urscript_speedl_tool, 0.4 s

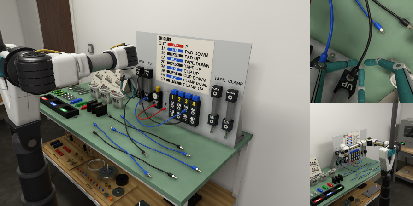R -143 541 1403, 16 97 18, -73 0 68, 17, tips 0 -16 199, 12 7 199, -12 7 199. Base. Camera 668, 1 38 92, 100 -1 0

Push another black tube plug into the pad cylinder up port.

speedl(in_tool([-0.003, -0.004, 0.001, 0.00, 0.00, 0.00]), a=5)
rq_move(255)
set_thumb([0.000, 0.013, 0.001])
set_index([-0.012, -0.006, 0.000])
set_middle([0.011, -0.007, 0.000])
set_base([0.000, 0.000, 0.000])
